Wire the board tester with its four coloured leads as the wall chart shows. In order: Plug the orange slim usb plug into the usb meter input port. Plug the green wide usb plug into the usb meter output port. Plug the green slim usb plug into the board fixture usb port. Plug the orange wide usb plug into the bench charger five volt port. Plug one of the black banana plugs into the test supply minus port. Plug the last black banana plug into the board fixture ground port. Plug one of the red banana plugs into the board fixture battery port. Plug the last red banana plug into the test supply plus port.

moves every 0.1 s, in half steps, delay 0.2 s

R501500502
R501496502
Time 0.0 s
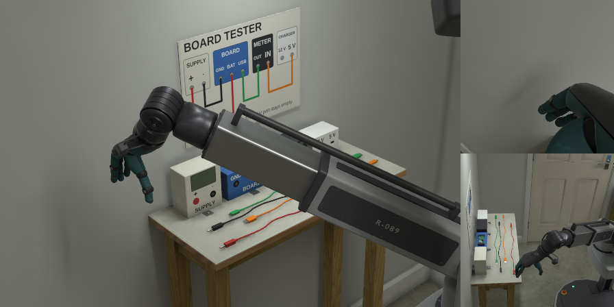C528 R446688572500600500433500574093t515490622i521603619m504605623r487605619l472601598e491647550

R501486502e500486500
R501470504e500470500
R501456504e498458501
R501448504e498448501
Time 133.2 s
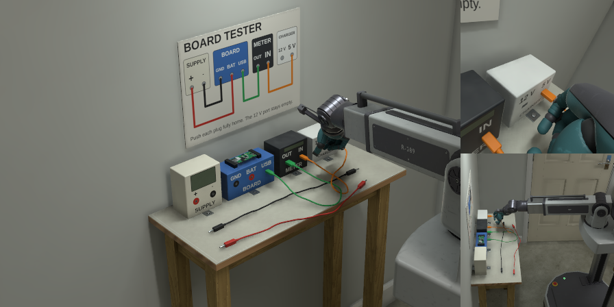C528 R555744708467594513546504588005t518531604i518565605m507536587r492531578l482532571e573693652

R428498434498462501500
R428500434498462501500
R429502436500462500500
R429504436500462500500
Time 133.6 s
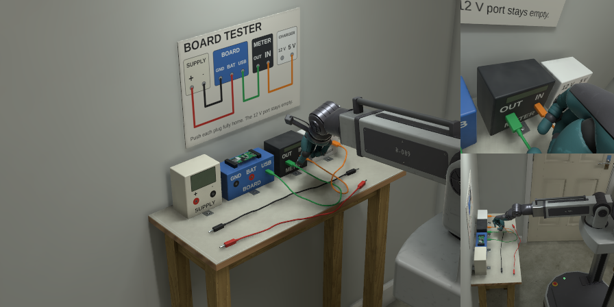C528 R540743694466594504521503598005t518531604i518565605m507536587r492531578l482532571e568692642

R429506436498462501500
R427508435498462501500
R427512435498462501500
R428514434500462500500
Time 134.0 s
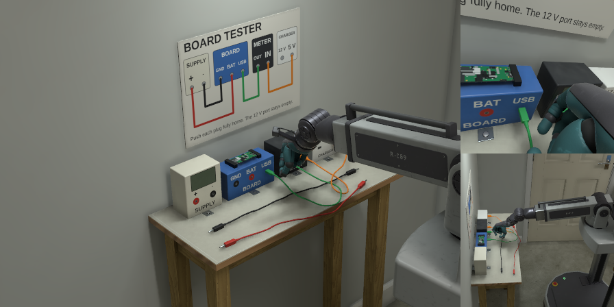C528 R525744679467594495494503600005t518531604i518565605m507536587r492531578l482532571e561692634

R429516436500462500500
R428516434498462501500
R427518435498462501500
R427518435498464501500
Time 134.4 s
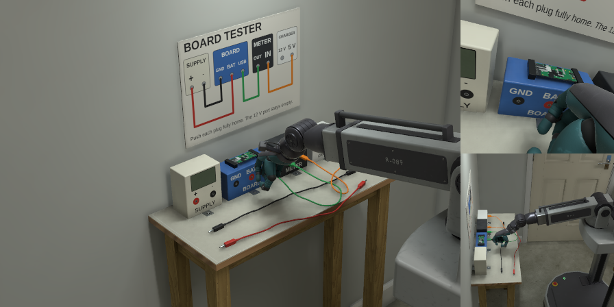C528 R510747665470594487467503595005t518531604i518565605m507536587r492531578l482532571e554695628

R430518438498464501500
R438524446498468501500
R451534457498476501500
R466540472498486501500
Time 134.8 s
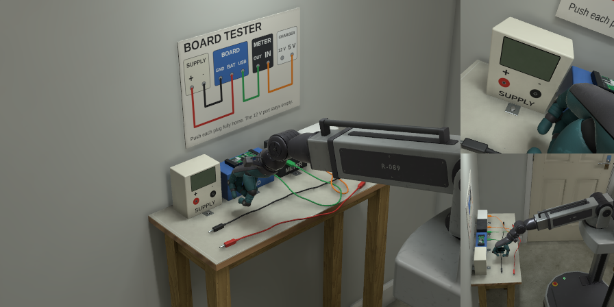C528 R496750651475595480444503583005t518531604i518565605m507536587r492531578l482532571e544698624

R479538485
R490524494
hold
R501500502500498500500
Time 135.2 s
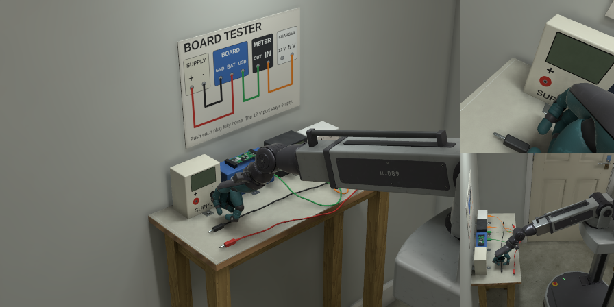C528 R489758645477595477437504578005t518531604i518565605m507536587r492531578l482532571e540704623

hold
R501500502500500500500
hold
hold
